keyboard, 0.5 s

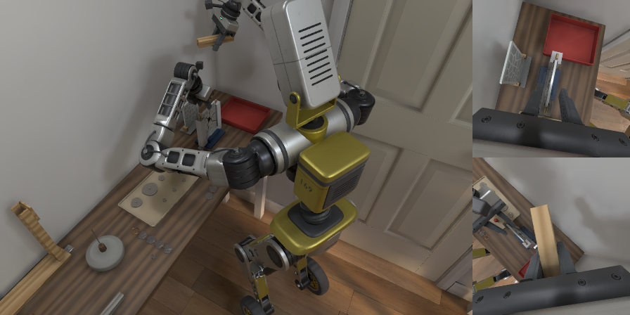R -88 651 1193, -46 88 -9, -43 -13 89, 23. L -124 804 1028, 21 91 37, 87 0 -49, 30. Base. Camera 995, 0 73 68, 100 1 0

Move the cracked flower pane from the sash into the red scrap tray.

R> x23 L> d8 f54 w15
